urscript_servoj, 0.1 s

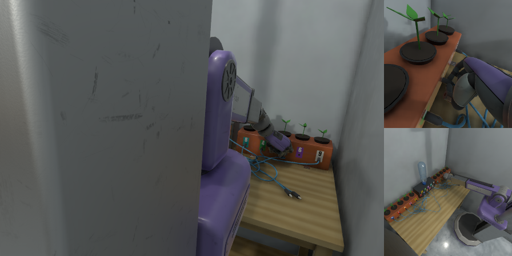R joints 4 73 187 -43 -57 116, 779 -152 35, 41 1 -91, -5 -100 -4, 0, tips 13 37 104, 19 59 103, 7 32 72, -8 28 67, -17 30 58. Torso joints 706. Base. Camera -294 -174 444, 89 35 -30, 38 -92 5
servoj([0.0673, 1.2823, 0.187, -0.7419, -1.0016, 2.0258])
rq_move(255)
set_thumb([0.013, 0.037, 0.104])
set_index([0.019, 0.059, 0.103])
set_middle([0.007, 0.032, 0.072])
set_ring([-0.008, 0.028, 0.067])
set_little([-0.017, 0.030, 0.058])
set_torso([0.706])
set_base([0.000, 0.000, 0.0000])

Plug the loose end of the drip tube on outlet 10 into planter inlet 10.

servoj([0.0659, 1.2787, 0.188, -0.7405, -1.0015, 2.0225])
set_thumb([0.013, 0.035, 0.104])
set_index([0.019, 0.058, 0.103])
